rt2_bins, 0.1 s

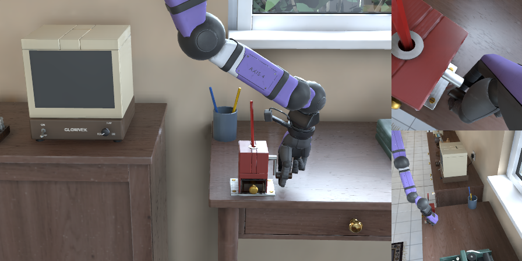R 318 165 25, -16 -42 -89, -1 91 -42, 0, tips 15 42 121, 17 55 121, 7 33 70, -8 29 64, -17 31 57. Base. Camera 158 -1135 655, -4 93 -36, 100 4 -1

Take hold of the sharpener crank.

0 128 121 134 128 128 128 255 128 128 128 128 128 128 128 128 127 128 128 128 128 128 128 128 128 128
